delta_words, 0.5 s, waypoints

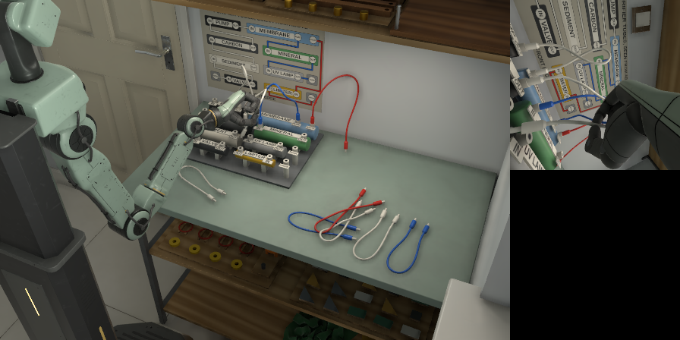R -30 1070 1542, 84 53 14, 24 -59 77, 0, tips 23 45 128, 25 64 130, 8 52 81, -13 49 73. Base. Camera 1249, -3 65 76, 100 4 0

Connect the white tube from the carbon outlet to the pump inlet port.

R left 8 up 15 near 2 tipaway 0 open 1t502524485i505477484m500501495r500502495
